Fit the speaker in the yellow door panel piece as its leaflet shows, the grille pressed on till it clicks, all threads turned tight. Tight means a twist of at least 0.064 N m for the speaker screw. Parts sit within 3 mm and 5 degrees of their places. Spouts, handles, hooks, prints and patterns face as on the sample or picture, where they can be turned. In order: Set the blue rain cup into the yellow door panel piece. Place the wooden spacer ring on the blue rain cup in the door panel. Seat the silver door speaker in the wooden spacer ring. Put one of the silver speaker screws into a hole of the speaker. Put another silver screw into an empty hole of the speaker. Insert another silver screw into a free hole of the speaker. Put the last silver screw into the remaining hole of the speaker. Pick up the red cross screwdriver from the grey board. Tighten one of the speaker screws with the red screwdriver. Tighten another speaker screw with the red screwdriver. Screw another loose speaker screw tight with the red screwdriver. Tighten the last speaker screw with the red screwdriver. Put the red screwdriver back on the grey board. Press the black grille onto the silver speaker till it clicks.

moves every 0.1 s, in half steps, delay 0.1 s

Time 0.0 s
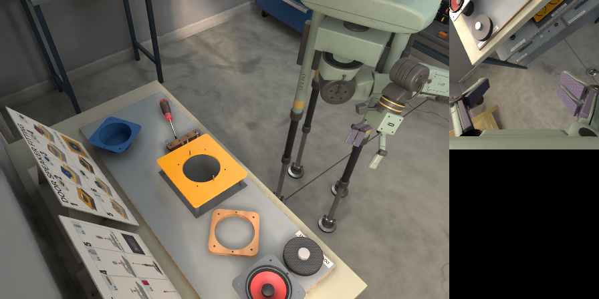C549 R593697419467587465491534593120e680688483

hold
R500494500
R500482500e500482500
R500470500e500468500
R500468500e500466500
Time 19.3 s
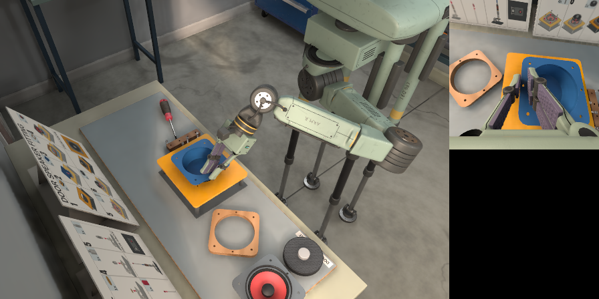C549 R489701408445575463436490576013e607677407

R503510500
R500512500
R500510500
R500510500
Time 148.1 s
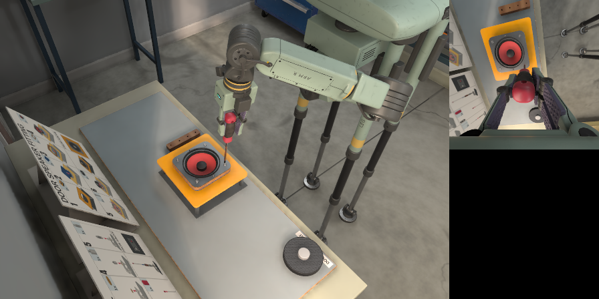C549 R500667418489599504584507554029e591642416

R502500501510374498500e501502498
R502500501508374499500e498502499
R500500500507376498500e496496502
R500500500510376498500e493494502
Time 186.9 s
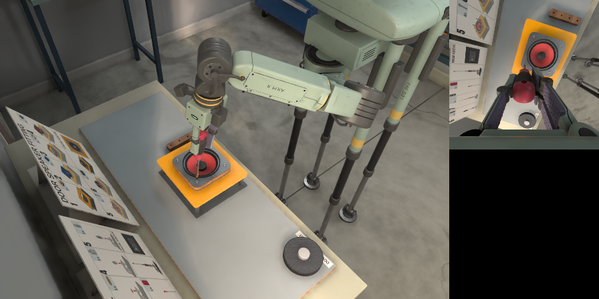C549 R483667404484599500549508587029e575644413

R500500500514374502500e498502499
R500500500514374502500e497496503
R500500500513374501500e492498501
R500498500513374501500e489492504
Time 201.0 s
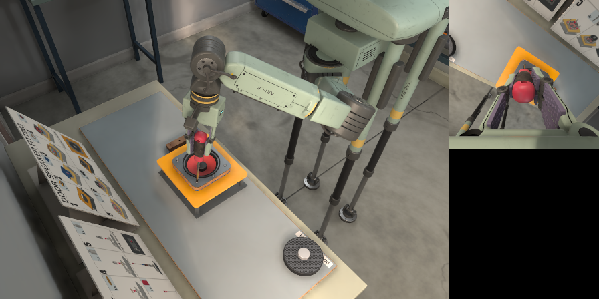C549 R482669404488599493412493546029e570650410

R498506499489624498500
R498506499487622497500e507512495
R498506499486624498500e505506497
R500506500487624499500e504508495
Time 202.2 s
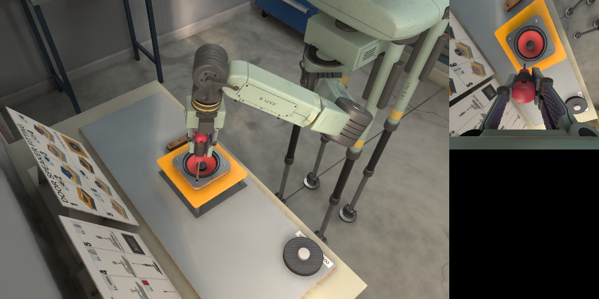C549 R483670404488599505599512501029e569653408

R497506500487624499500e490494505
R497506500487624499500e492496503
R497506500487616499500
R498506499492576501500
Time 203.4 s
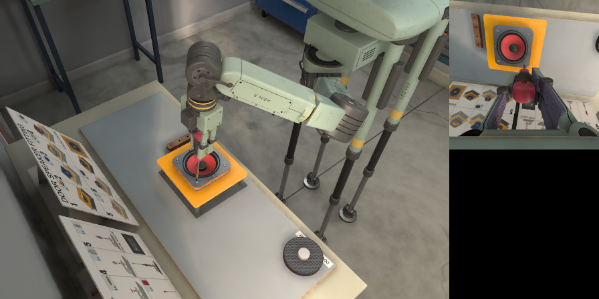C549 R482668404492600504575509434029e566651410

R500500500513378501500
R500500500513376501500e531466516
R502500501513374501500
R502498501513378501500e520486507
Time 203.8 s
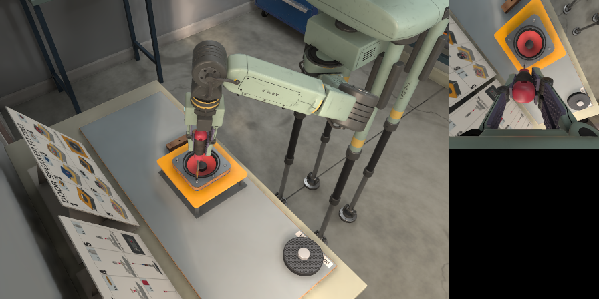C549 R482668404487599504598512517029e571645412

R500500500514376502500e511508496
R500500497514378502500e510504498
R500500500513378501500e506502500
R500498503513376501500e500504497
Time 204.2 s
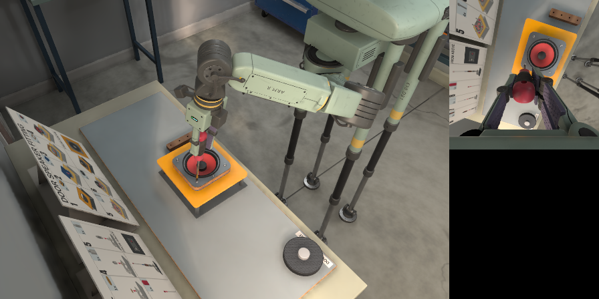C549 R483668404484599501548507587029e575644413

R499500502513376501500e498504499
R500502500513376501500e494502498
R500500500513378501500e495494503
R500500500513374501500e490496502
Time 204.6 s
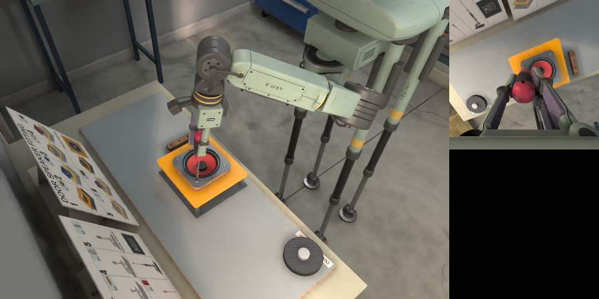C549 R482668404485599495463499593029e574644412

R500500500513374501500e489490506
R500500500513374501500e487498502
R500500500513374501500
R500500500513374501500e485496502
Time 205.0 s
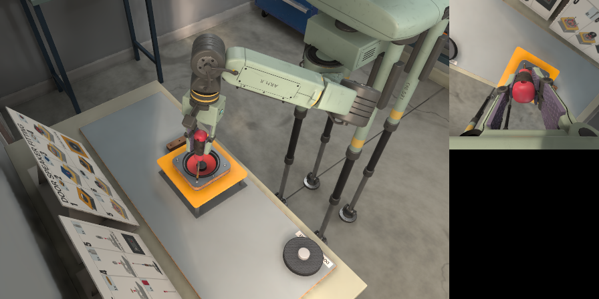C549 R482668404490599493405492529029e572643413

R500500500513374501500e488494505
R500500500511382502500e490498502
R500500500507424501500
R500498500503470500500
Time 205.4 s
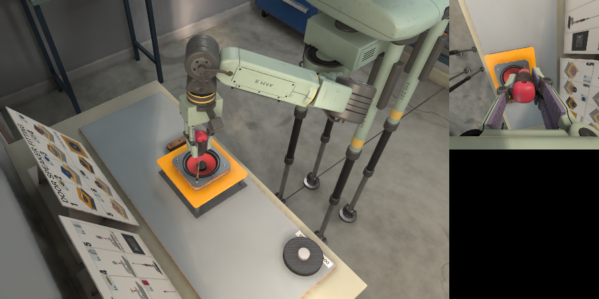C549 R482668404494600495415492447029e570641414

hold
hold
R500510500
R500516500499508502500
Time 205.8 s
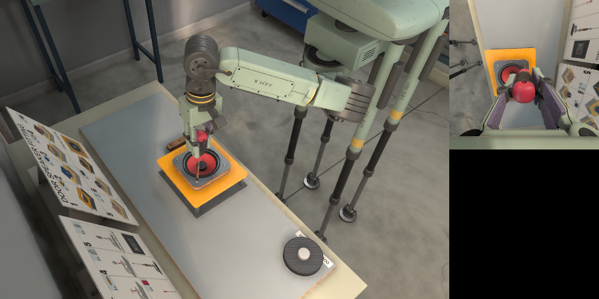C549 R482668404495600495418493443029e569641415

R500514500496548502500
R500508500490594499500
R499508502489618498500
R498508499489624498500
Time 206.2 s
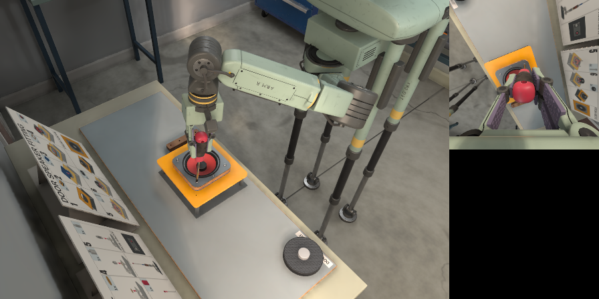C549 R482670404492599493402491483029e571644413

R500508500489624498500
R500508500489624498500e497544479
R500508500489624498500e497540482
R498508499489624498500e505520491
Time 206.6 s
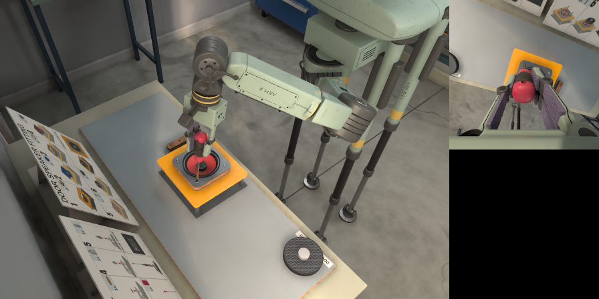C549 R482670404487599493424494565029e571651409

R498506499489624498500e505514494
R498506499487626497500e505508497
R498506499486626498500e503508497
R500506500487622499500e503502500
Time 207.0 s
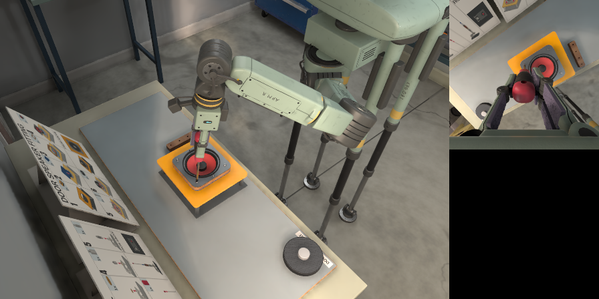C549 R482670404484599497502503600029e571654408

R500506500487624499500e500502500
R498506499486624498500e493504499
R498506499486622498500e492500501
R498506499487622499500e492498501
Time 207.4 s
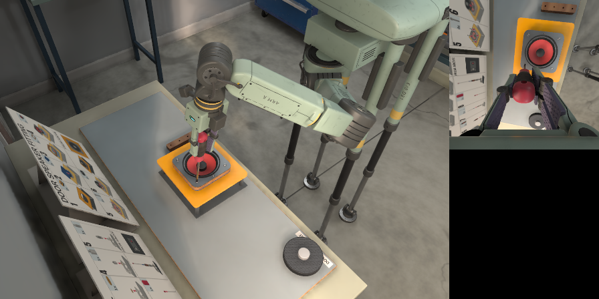C549 R483670404484599502578511562029e571654408

R498506499487624499500e490494502
R498506499486624498500
R497506500486624498500e489494504
R498506499487622499500
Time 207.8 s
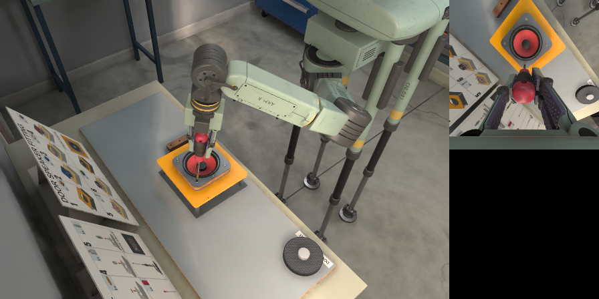C549 R483670404489599504597512479029e568654408

R498506499487622499500e493492505
R498506499487616499500e493492505
R498506499493576499500
R498506499497530500500
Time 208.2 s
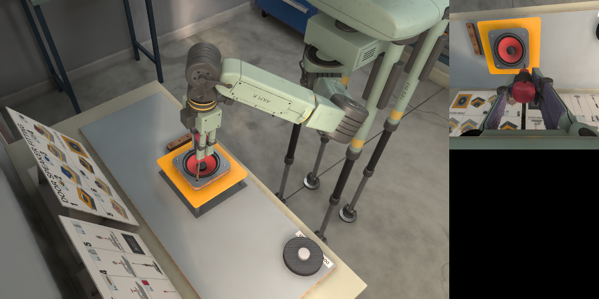C549 R483670404493600503550506414029e566652409

hold
hold
R498494499504460501500
R500486500510418501500
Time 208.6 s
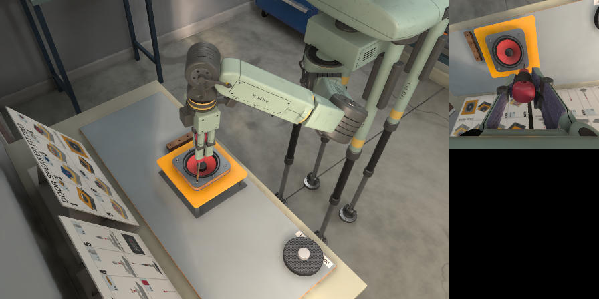C549 R483670404493600503547506412029e566652409

R500484500511390502500
R502492501511382502500e526468512
R500498500513376501500e529466515
R500500500514378502500
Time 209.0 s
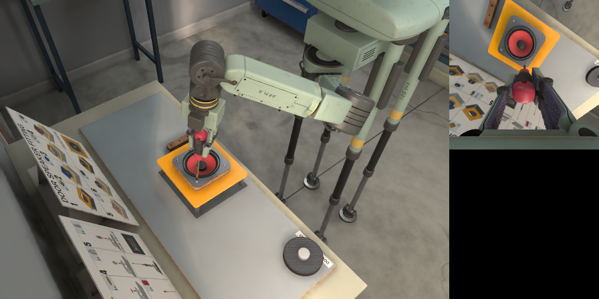C549 R483668404489599504596512473029e569647411

R500500500514378502500e522486508
R502500501513378501500e516498503
R500500500513374501500e511504499
R500500500513376501500e508504497
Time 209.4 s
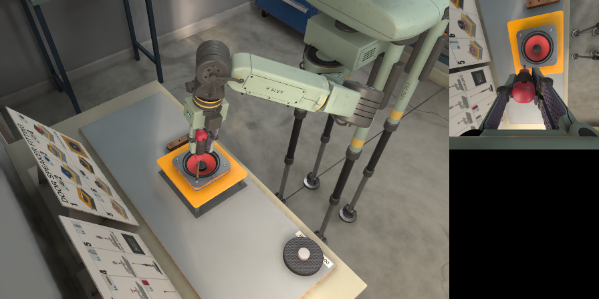C549 R483668404485599502581511557029e574643413

R500500500514376502500e507500498
R500500500514378502500e501502498
R500500500513374501500e495506496
R499500502513374501500e494498500
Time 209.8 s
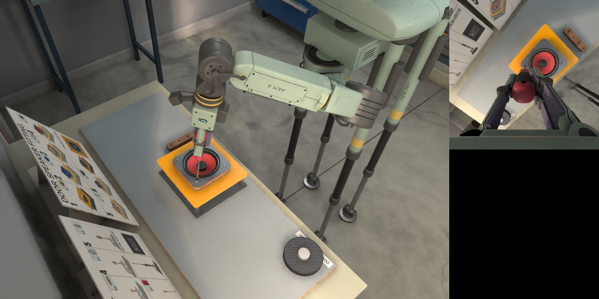C549 R483668404484599498507503600029e575644413

R500500500513374501500e492498501
R500500500513376501500e492492506
R500500500514376502500e487498502
R500498500513378501500e489490506
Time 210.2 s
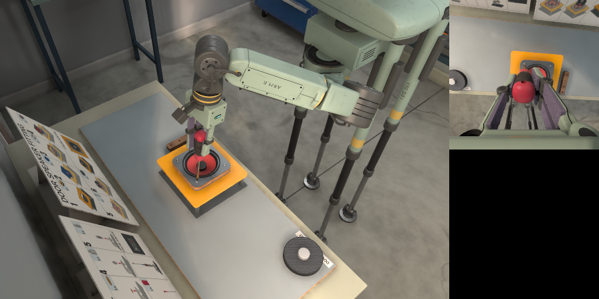C549 R482668404487599494425495566029e574643413

R500500500513378501500e486498501
R500500500513374501500
R500502500513376501500e486500501
R501498498511384502500e489500501
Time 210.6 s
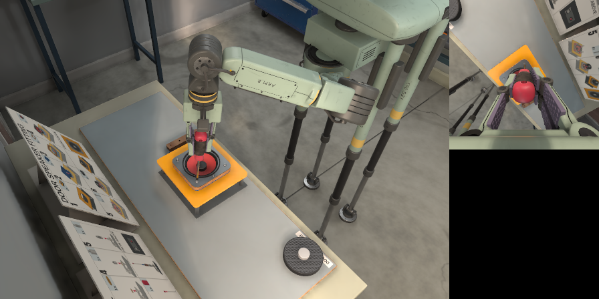C549 R482668404492599494402491484029e571642414

R500500500507424501500
R500500500503470500500
hold
hold
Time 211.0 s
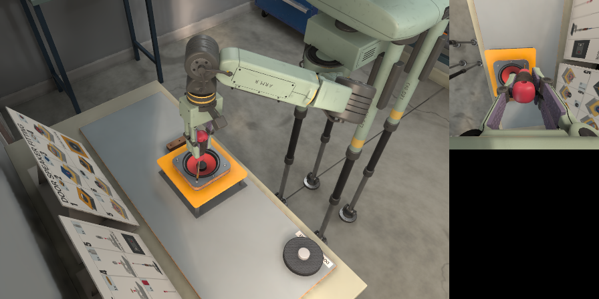C549 R482668404494600495418492443029e570642414

R500508500
R500514500500508500500
R500512500494548500500
R500506500490592499500
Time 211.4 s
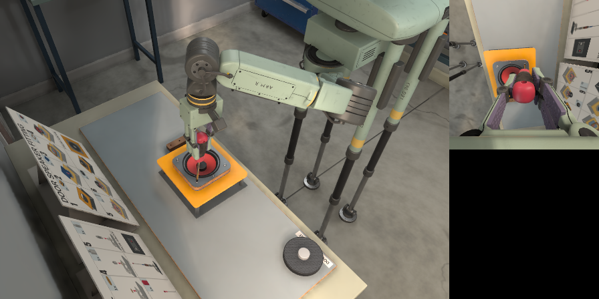C549 R482670404494600495416492447029e570642414

R498506499489618498500
R498506499489624498500
R500506500489624498500
R500506500487626499500e497544479
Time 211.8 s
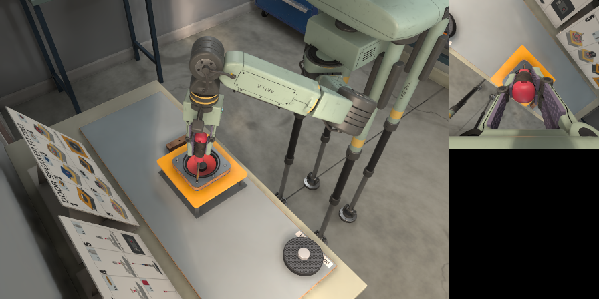C549 R482670404489599493404492526029e570647411

R500506500489624498500
R500506500489622498500e507516492
R500506500487626497500
R500500500500496500500e500500500
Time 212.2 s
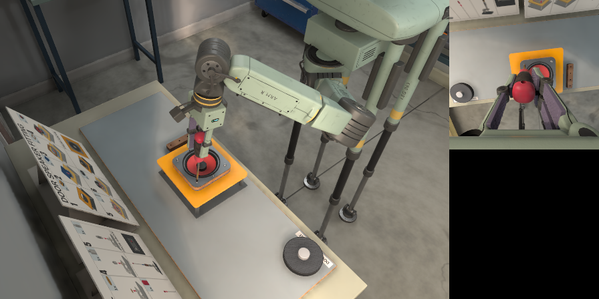C549 R483670404485599495458498591029e571654408

hold
hold
R500500500500498500500
hold
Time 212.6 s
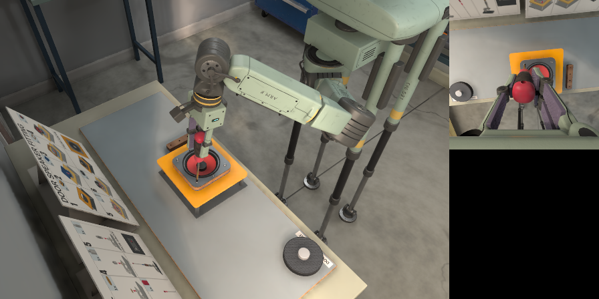C549 R482670404485599494448497585029e571654408

hold
R500502500498508499500
R500506500498520499500
R500506500496534499500e504498501
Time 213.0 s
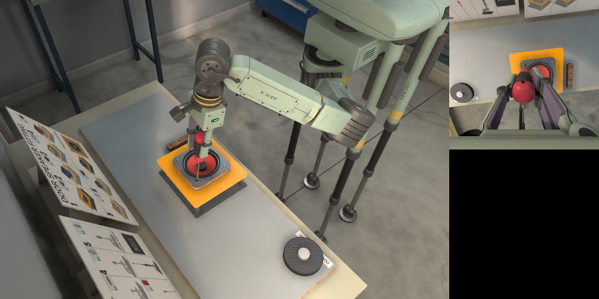C549 R482670404485599495451497587029e570654408

R500506500496548499500e510492504
R500506500496540499500
hold
hold
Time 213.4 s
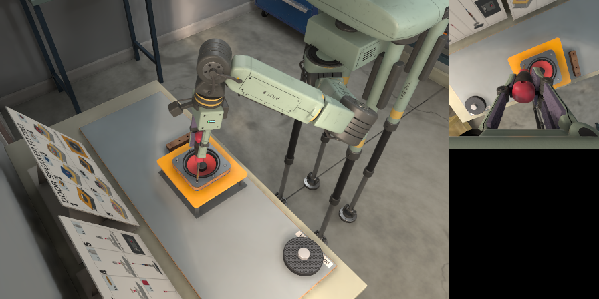C549 R482670404484599496475500597029e572653408

R498498499501490498500
R498492499504478498500
R500486500503482500500
R500484503500490500500
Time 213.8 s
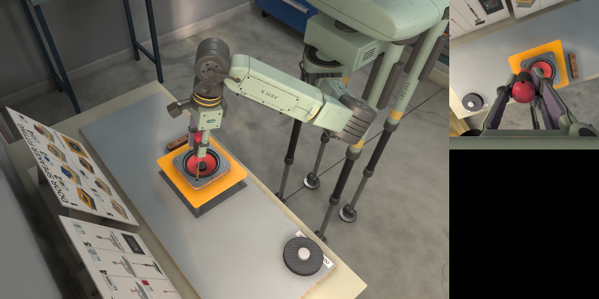C549 R482669404485599496466499594029e571652409

R496488505502486501500
R489494509503474500500
R483498520506448500500
R477498530508424499500
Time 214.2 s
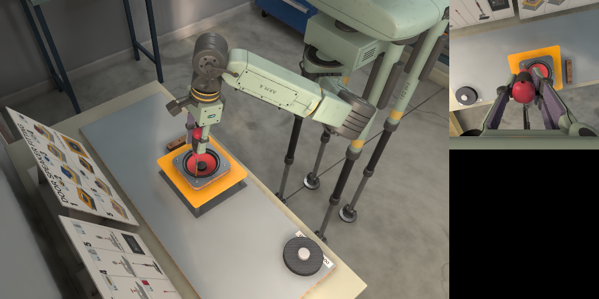C549 R481667405486599495452497588029e570649410

R471498536510408501500
R467498540513400501500
R466498542513396501500e461484514
R467498540511396499500e458490511
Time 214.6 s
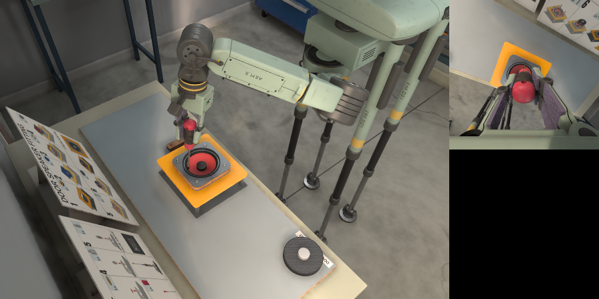C549 R475667413490599495408492539029e565642414

R468498536510402501500e461492511
R473498534508412499500e462498510
R479498527507436501500e472500508
R487500518506458500500
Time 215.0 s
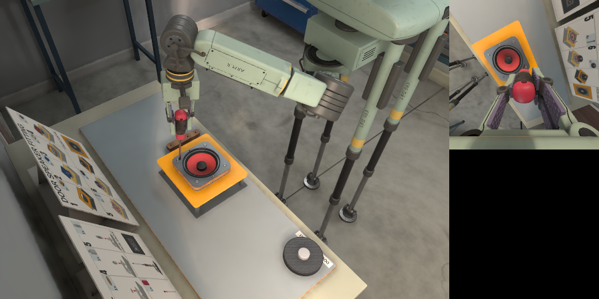C549 R469667421493600496404492473029e557641417

R495498509503480500500
hold
hold
R500500497500500500500
hold
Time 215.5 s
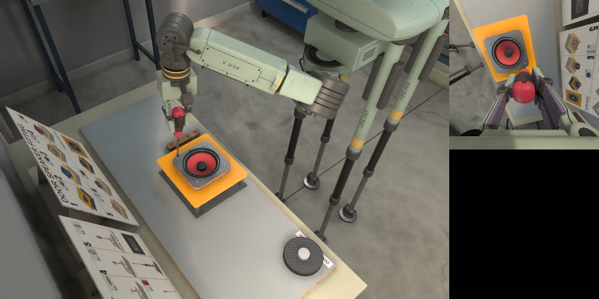C549 R468666423493600497408493461029e555640418

R500506500
R500512500
R500516500
R500512500500506500500
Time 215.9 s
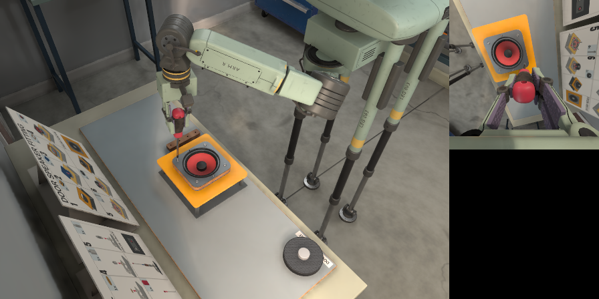C549 R467668423493600496408493461029e555641417

R500506500494544500500
R500506500492588501500
R500506500489614501500
R500506500489622501500
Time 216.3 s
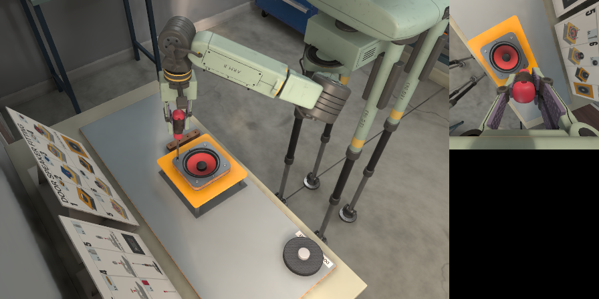C549 R468669423492600495401491490029e555643416

R500506500487624499500
R500506500487624499500
R500506500487624499500
R500506497487624499500e501528487
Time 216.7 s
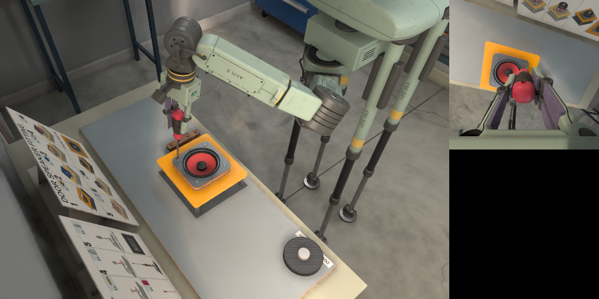C549 R468669423486599495428494570029e555649412

R500506497487624499500e502518491
R500506497487624499500e502512494
R500506500487622499500e503504497
R500506500486624501500
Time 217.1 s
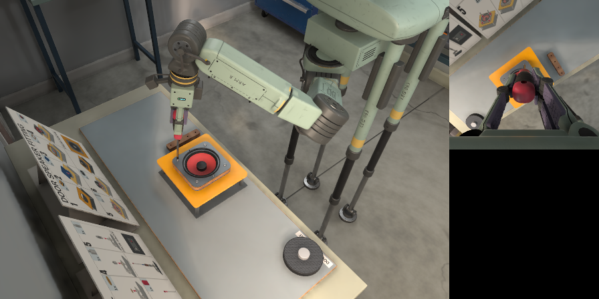C549 R468669423483599500508501600029e555654410

R500506500486624501500e497500500
R498506499487626499500
R498506499486624501500e493494505
R498506499486626501500e492498503
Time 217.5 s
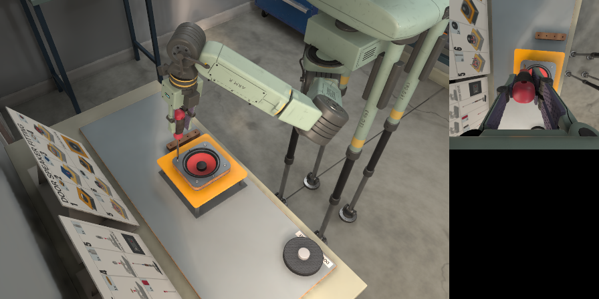C549 R468669423484599505581510558029e555654410

R498506499486624501500e495490506
R498506499486624501500e488496505
R498506499486622501500e488496505
R498506499486624501500e490496505
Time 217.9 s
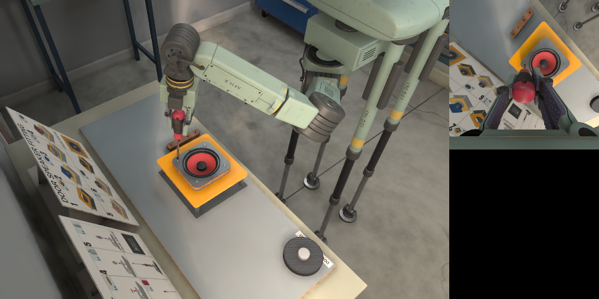C549 R468669423489599507595512473029e553653411

R498504499486624501500
R498504499487616502500
R498504499492574501500
R498504499497532500500
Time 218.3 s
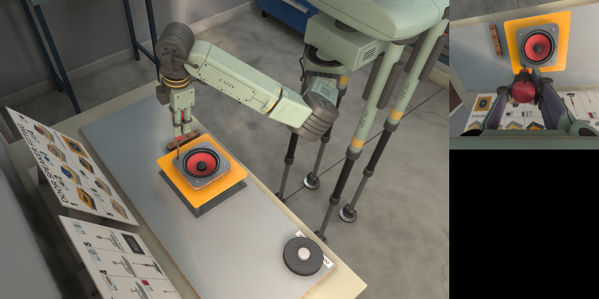C549 R468669423494600505542507409029e549653412

hold
R500504500
R500502500500494500500
R500494500503460500500
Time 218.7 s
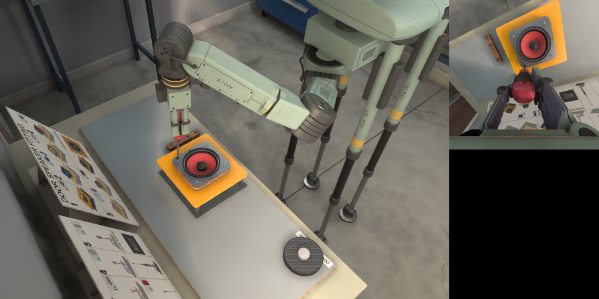C549 R468669422494600504529506404029e549654412

R500486500508420499500
R500484500511392499500
R500492500513380501500e527472505
R500498500513376501500e533470505
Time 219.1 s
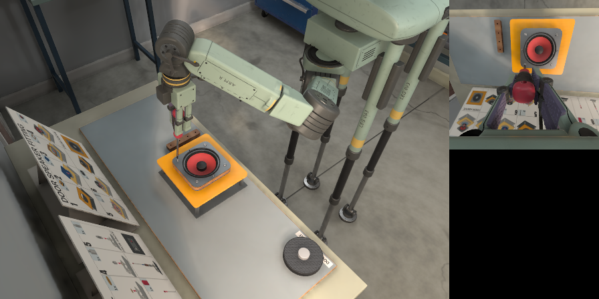C549 R468667423492600506569509429029e551651413

R501500498514376499500
R502500501514376499500
R500500500514376499500
R500500500513378498500e519486506
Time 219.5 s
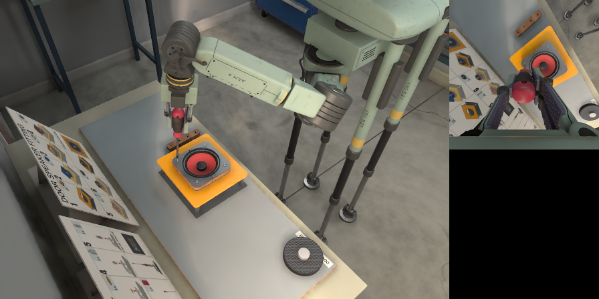C549 R468667422487599506599512511029e557645414

R500498500513376498500e508500499
R500500500514374499500e505502497
R500500500514374499500e503502497
R502500501513378498500e495508496
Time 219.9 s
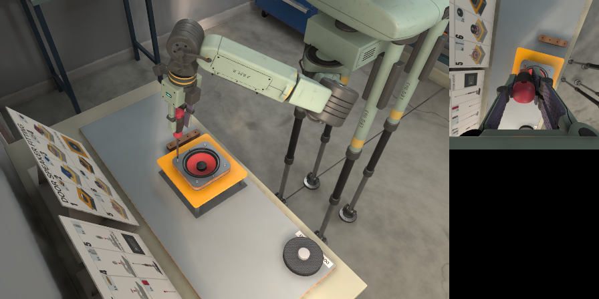C549 R468667422484599502553507584029e560643414

R499500502513376498500e496500502
R500500500513374498500e492500503
R500500500511374499500e493492508
R500500500513374501500e487500502
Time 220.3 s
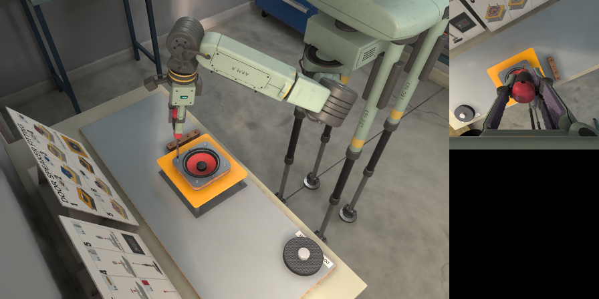C549 R468667423485599498469498595029e559644414

R500500500513376501500
R500500500514376499500e488494505
R500500500513374498500e485492508
R500500500513376498500e486496507
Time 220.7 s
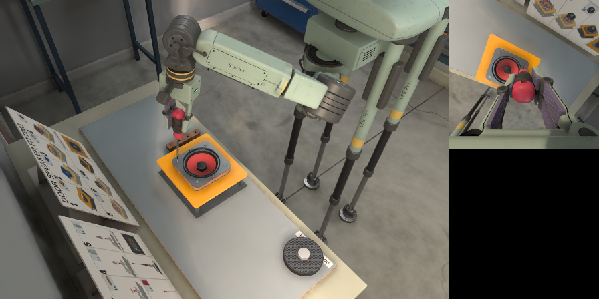C549 R468668423489599495407491534029e557642416

R501500498511382499500e488498505
R500498500508424499500
R500500500503470500500
R500500500500494500500
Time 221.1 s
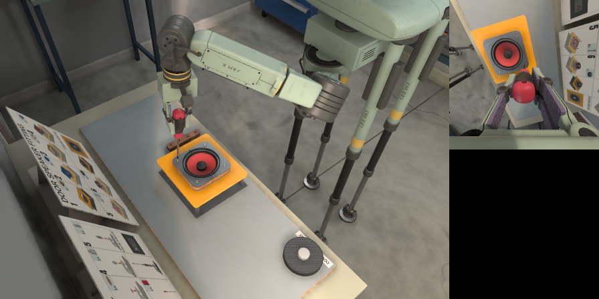C549 R468668422493600496409492460029e555642417

hold
hold
R499506502
R499512502500508500500
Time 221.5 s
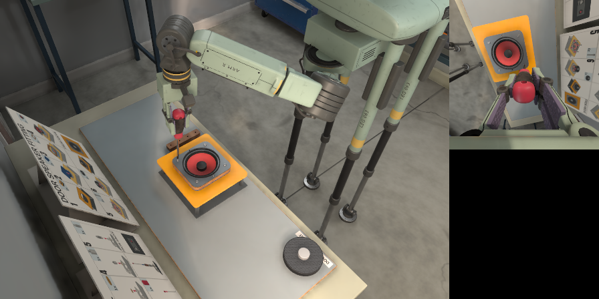C549 R468668422493600496410492458029e555642417

R499512502496550502500
R500504500492594501500
R500504500489618501500
R500504500489622501500
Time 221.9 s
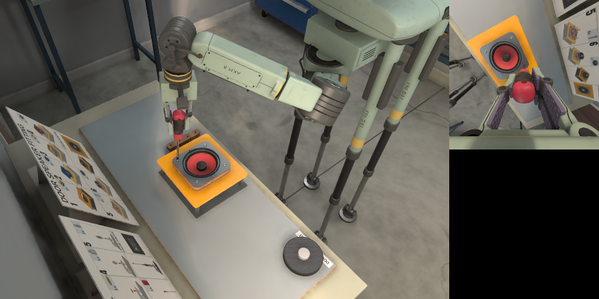C549 R468669423491600495401491490029e555644415

R500504500489622501500
R500504500489622501500e493540481
R500504500487624499500e499530486
R500504500489622501500e507514492
